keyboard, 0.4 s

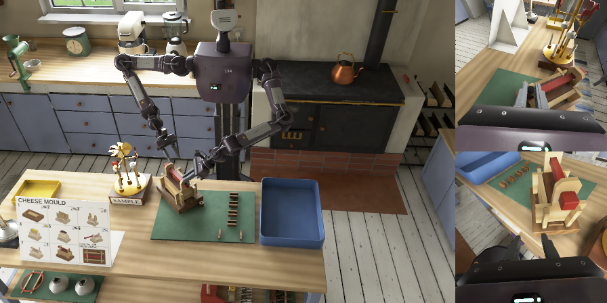R -316 1291 1435, 46 69 -56, -78 0 -63, 42. L -224 1209 1198, -79 60 -13, -15 1 99, 14. Base. Camera 1409, -1 66 75, 100 2 0

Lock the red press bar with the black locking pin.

L> a1 z15
